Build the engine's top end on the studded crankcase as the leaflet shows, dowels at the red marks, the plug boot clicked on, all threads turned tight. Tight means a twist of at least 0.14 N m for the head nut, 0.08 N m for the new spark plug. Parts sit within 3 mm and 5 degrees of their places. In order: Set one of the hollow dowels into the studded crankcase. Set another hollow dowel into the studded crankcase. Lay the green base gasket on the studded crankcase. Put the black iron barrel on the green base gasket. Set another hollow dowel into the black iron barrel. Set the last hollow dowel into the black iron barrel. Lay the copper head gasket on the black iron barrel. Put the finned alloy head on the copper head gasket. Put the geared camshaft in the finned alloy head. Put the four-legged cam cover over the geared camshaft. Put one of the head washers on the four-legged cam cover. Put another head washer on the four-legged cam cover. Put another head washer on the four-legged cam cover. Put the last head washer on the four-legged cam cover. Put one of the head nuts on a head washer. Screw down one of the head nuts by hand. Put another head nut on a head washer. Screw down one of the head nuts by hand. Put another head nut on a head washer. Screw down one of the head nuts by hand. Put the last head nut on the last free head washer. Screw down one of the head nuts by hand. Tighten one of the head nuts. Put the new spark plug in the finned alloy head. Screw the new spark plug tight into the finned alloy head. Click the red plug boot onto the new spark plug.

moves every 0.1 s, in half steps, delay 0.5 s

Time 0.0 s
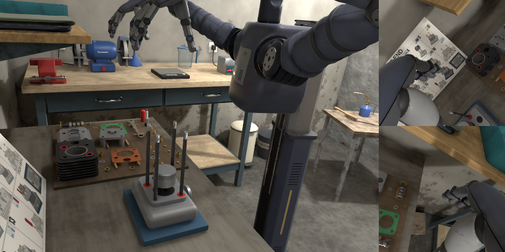C522 R452521515500600500401500488096t515488623i521606624m504606625r487607622l472604602e490493596 L490516411500600500599500512096t515512623i521394624m504394625r487393622l472396602e578488368

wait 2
R503502497497500497500
R507506490492502493500
R513508485487504489500e501502504
R519512479479506485500e504502508
R525512474474508481500e504504508
R531512468470510476500e504504508
R535512463466514468500e503508511
R540508460461518463500e503510511
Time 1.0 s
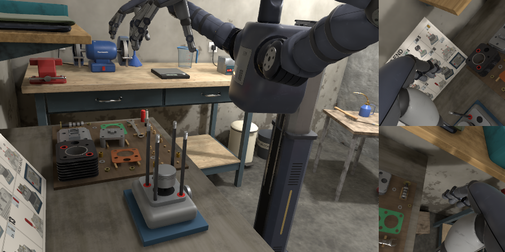C522 R453522514503600496401503489096t515488623i521606624m504606625r487607622l472604602e490494596 L489516411500600500599500512096t515512623i521394624m504394625r487393622l472396602e578488368

R545502457457522455500e504512514
R548494454453526448500e504514514
R550486453453530441500e506512514
R548476454454536433500e507512517
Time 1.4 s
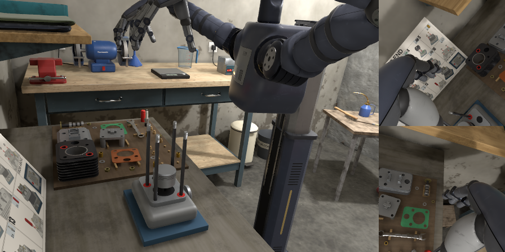C522 R459524507518595475402517494096t515488623i521606624m504606625r487607622l472604602e491494597 L490516411500600500599500512096t515512623i521394624m504394625r487393622l472396602e578488368

R543464457452540424500e507514517
R536454459453544416500e507516519
R525446466453546408500e509516519
R513440473456548398500e509518519
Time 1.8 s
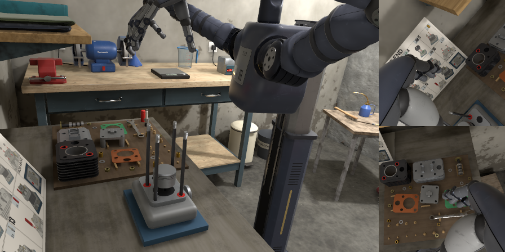C522 R468524497538575446410544499096t515488623i521606624m504606625r487607622l472604602e491497600 L489516411500600500599500512096t515512623i521394624m504394625r487393622l472396602e578488368

R495438482459548391500e509518518
R480436490461548383500e510518520
R463434499461548377500e510518520
R446434506457546376500e511514518
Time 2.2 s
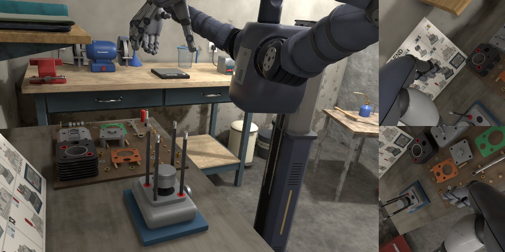C522 R479513485542518411455589496096t515488623i521606624m504606625r487607622l472604602e493499603 L489516411500600500599500512096t515512623i521394624m504394625r487393622l472396602e578488368

R433434515454546381500
R426436523453546389500
R423444531454544400500
R424458537456542407500
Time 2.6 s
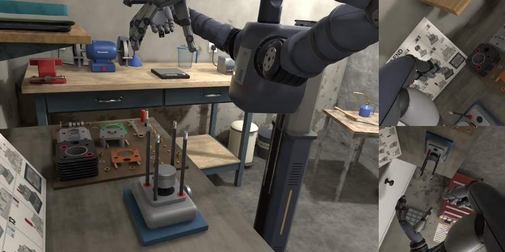C522 R476499481506473404520594474096t515488623i521606624m504606625r487607622l472604602e495502607 L489516411500600500599500512096t515512623i521394624m504394625r487393622l472396602e578488368

R426474544457542411500
R432494550459542412500e506498506
R442512553460542412500
R451530556464542415500
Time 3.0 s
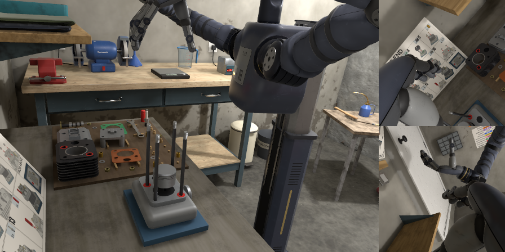C522 R458483485437468429567525430096t515488623i521606624m504606625r487607622l472604602e497504610 L489516411500600500599500512096t515512623i521394624m504394625r487393622l472396602e578488368

R463542558467542418500
R476552555468542421500
R492558554473542425500
R505562552478542428500
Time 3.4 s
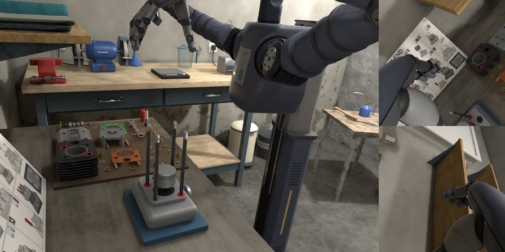C522 R441481496409505459536462415096t515488623i521606624m504606625r487607622l472604602e499502611 L490516411500600500599500512096t515512623i521394624m504394625r487393622l472396602e578488368

R516562549481540433500
R525562548484540438500
R532558546488538444500
R537552541493534448500
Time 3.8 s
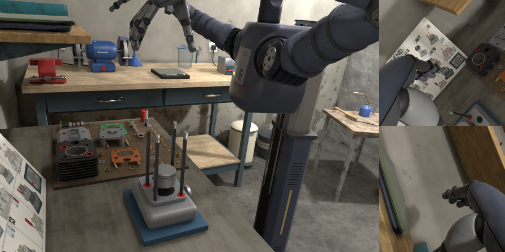C522 R434493509418553480477436427096t515488623i521606624m504606625r487607622l472604602e500502612 L489516411500600500599500512096t515512623i521394624m504394625r487393622l472396602e578488368

R542544538496532453500
R543538537498530460500
R542534532501526465500
R539528529504522468500
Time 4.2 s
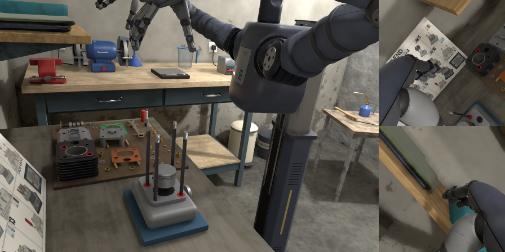C522 R438506519444582489434447447096t515488623i521606624m504606625r487607622l472604602e502501613 L489516411500600500599500512096t515512623i521394624m504394625r487393622l472396602e578488368

R534520525504520474500
R529516522503516478500
R524512516503512482500
R517508512502510488500
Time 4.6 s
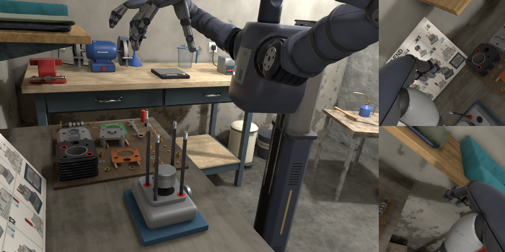C522 R448517528474596495409474469096t515488623i521606624m504606625r487607622l472604602e503500614 L489516411500600500599500512096t515512623i521394624m504394625r487393622l472396602e578488368

R510506507502506492500
R505502504
hold
hold
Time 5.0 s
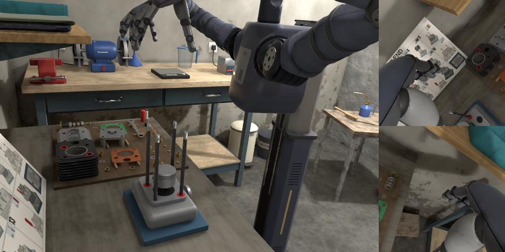C522 R458523534495600499401495484096t515488623i521606624m504606625r487607622l472604602e504499614 L489516411500600500599500512096t515512623i521394624m504394625r487393622l472396602e578488368

hold
R500496500 L500496500
R500488500e498492499 L500486500e500488500
R500474500e498478499 L500474500e500474500
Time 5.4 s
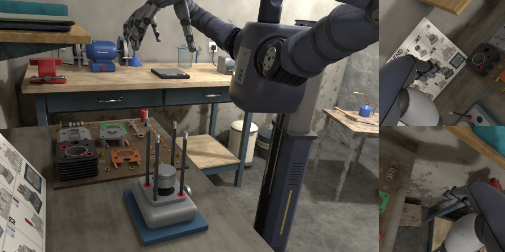C522 R460524536500600500401500488096t515488623i521606624m504606625r487607622l472604602e504498614 L489516411500600500599500512096t515512623i521394624m504394625r487393622l472396602e578488368

R500462500e498464499 L502462501e500462500
R502452501e500456500 L502452501e501454503
R502450501e501456498 L500450500e501452503
R500456500e500458500 L500456500e499458502
R500460500e500460500 L500460500e500462500
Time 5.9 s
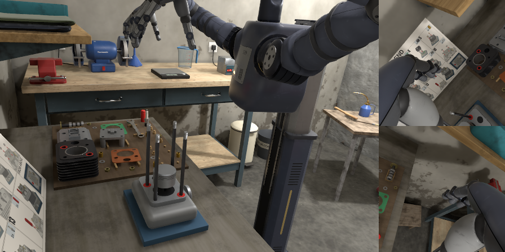C522 R460523536500600500401500488096t515488623i521606624m504606625r487607622l472604602e504498614 L489514411500600500599500512096t515512623i521394624m504394625r487393622l472396602e578486368

R500462500e500462500 L500462500e500462500
R500462500e500462500 L500462500e500462500
R500460500e500462500 L500460500e500462500
R500462500e500462500 L500462500e500462500
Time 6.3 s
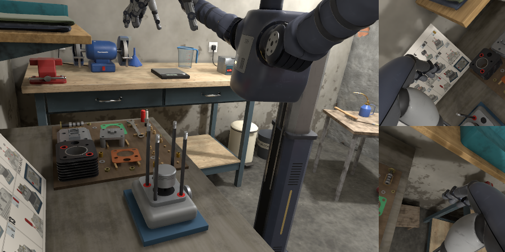C522 R460511536500600500401500488096t515488623i521606624m504606625r487607622l472604602e504489614 L490503411500600500599500512096t515512623i521394624m504394625r487393622l472396602e578477369

R500464500e500462500 L500464500e500462500
R500464500e499462502 L500464500e501462498
R500458500e500460500 L500458500e500460500
R502462501e500462500 L502462501e500462500
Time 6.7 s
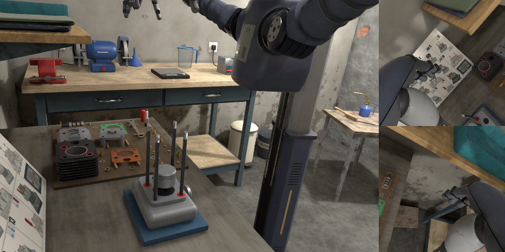C522 R460503536500600500401500488096t515488623i521606624m504606625r487607622l472604602e504480614 L489495411500600500599500512096t515512623i521394624m504394625r487393622l472396602e578468369

R502462501e500462500 L502462501e500462500
R500464500e499462502 L500464500e499462497
R500472500e501464503 L500472500e497466495
R500486500e501478503 L500486500
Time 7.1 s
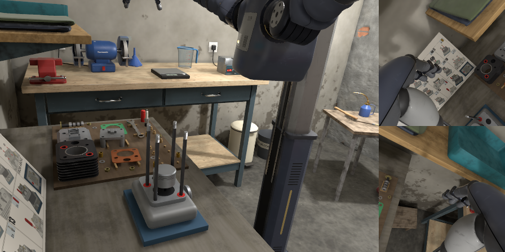C522 R460495535500600500401500488096t515488623i521606624m504606625r487607622l472604602e504472614 L489486411500600500599500512096t515512623i521394624m504394625r487393622l472396602e578460369

hold
hold
hold
hold
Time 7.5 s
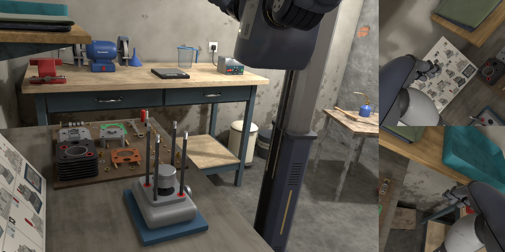C522 R460486535500600500401500488096t515488623i521606624m504606625r487607622l472604602e504463614 L490478411500600500599500512096t515512623i521394624m504394625r487393622l472396602e578451369

hold
B500500502
B500500506
B500500513
B500500520
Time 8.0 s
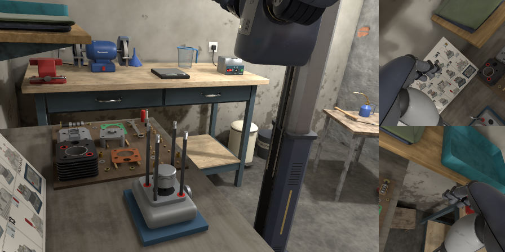C522 R460486536500600500401500488096t515488623i521606624m504606625r487607622l472604602e504461614 L490477411500600500599500512096t515512623i521394624m504394625r487393622l472396602e578449368

B500500526
R501500498 B500500532
R501500498 B500500537
L503500499 B500500543
B500500549
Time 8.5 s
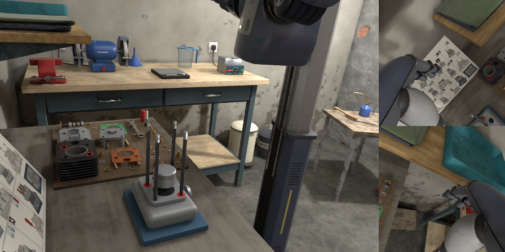C522 R460485534500600500401500487096t515488623i521606624m504606625r487607622l472604602e502461613 L491477410500600500599500513096t515512623i521394624m504394625r487393622l472396602e580449368

B500500554
R501498498 B500500558
B500500563
B500500567
